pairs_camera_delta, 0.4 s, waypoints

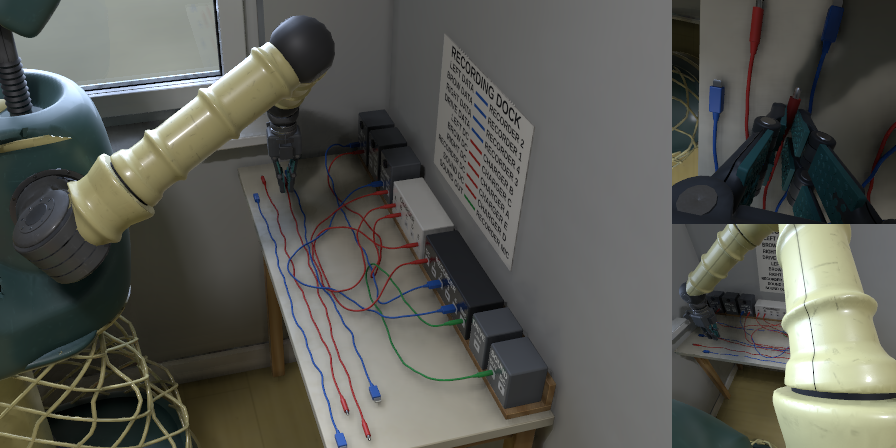R -126 -106 2018, 0 81 59, 99 -9 13, 8. Base. Camera 1904, 0 -81 -59

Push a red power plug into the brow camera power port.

position x=+19 y=-31 z=-15 rotation rx=+0.1 ry=+13.6 rz=+9.7 grip=-8 | base forward=+0 left=+0 turn_left=+0.1
